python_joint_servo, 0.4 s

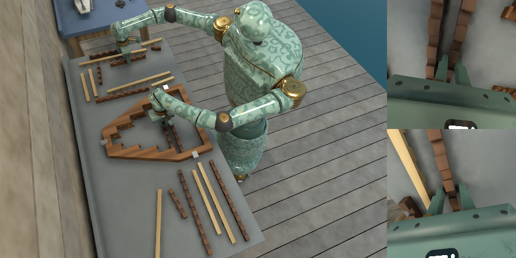R joints 93 66 -83 64 121 -106 43, 528 -552 17, 0 0 -100, 18 98 0, 32. L joints 95 -4 -84 57 118 -112 -3, 565 -43 22, 0 0 -100, 98 -17 0, 16. Torso joints 259. Base. Camera 796 593 1080, -28 -43 -86, -85 53 1
right.servo_j([1.621, 1.152, -1.457, 1.125, 2.119, -1.858, 0.745])
right.gripper.move(0.032)
left.servo_j([1.651, -0.064, -1.465, 0.997, 2.056, -1.958, -0.054])
left.gripper.move(0.016)
torso.move(0.259)
base.move(0.000, 0.000, 0.000)

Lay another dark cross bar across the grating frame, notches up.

right.servo_j([1.623, 1.149, -1.456, 1.121, 2.120, -1.860, 0.744])
right.gripper.move(0.000)
left.servo_j([1.649, -0.066, -1.465, 0.991, 2.053, -1.956, -0.058])
left.gripper.move(0.032)
